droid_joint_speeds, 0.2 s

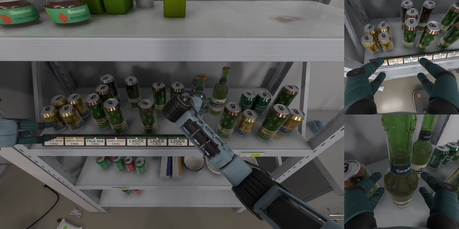R joints 40 0 -42 85 -31 -91 153, 637 -109 138, 76 -44 -49, -50 -86 0, 79, tips 19 -48 131, 19 47 131, -19 48 131, -19 -47 131. L joints -6 36 43 137 60 -99 88, 419 398 209, 70 -11 -71, -15 -99 1, 71, tips 19 43 131, 19 -44 131, -19 -43 131, -19 44 131. Torso joints 933. Base. Head 0 45. Camera 135 2 556, 70 0 -71, 0 -100 0

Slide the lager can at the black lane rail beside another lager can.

[0.06, -0.13, 0.04, 0.42, 0.07, -0.47, -0.36, 0.28, 0.000, 0.010, 0.005, 0.000, 0.000, 0.000, 0.000, 0.000, 0.000, 0.000, 0.005, 0.001, 0.00, 0.00, 0.00, 0.00, 0.00, 0.00, 0.00, 0.37, 0.000, 0.000, 0.000, 0.000, 0.000, 0.000, 0.000, 0.000, 0.000, 0.000, 0.000, 0.000, 0.000, 0.000, 0.000, 0.00, 0.00, 0.00]
